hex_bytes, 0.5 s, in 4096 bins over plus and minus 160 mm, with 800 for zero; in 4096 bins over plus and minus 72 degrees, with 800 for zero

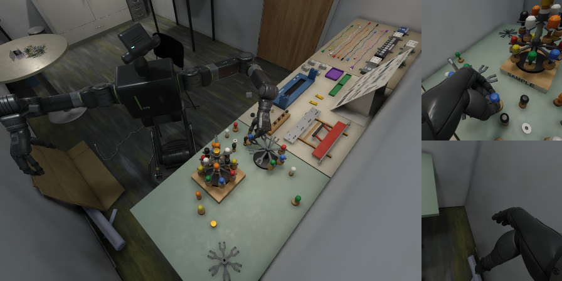R -675 633 417, 20 98 1, 5 0 -100, 96, tips 15 -12 123, 21 106 124, 4 106 125, -13 107 122, -28 104 102. L 153 797 622, -44 89 -10, -20 1 98, 9, tips 15 -29 124, 15 -62 125, 7 -45 63, -10 -42 56, -22 -42 51. Base. Camera 913, -5 80 60, 100 6 0

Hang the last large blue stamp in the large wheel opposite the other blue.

7FF7FF8008008008000008008008008008008008008008008008008008008008007557227E680C7F8805FFF800800800800800800800800800800800800800800800800800800
